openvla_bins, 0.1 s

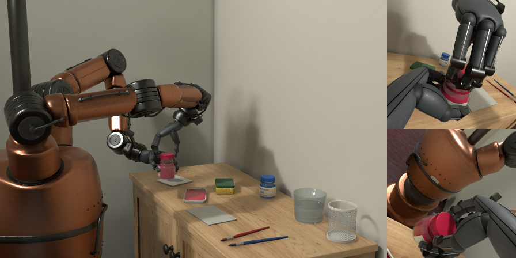R -91 84 1877, -1 99 17, -99 2 -17, 39, tips 13 10 104, 17 63 105, 3 62 105, -11 55 102. L -91 131 1882, 39 54 -75, -91 9 -41, 49, tips 13 -12 104, 17 -74 107, 3 -73 106, -11 -73 102. Camera 618, 0 -98 -20

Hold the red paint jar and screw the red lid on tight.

128 129 128 129 136 129 78 128 128 128 128 128 128 128 128 128 128 128 128 128 128 128 128 128 128 107 128 128 128 128 128 128 128 128 128 128 128 128
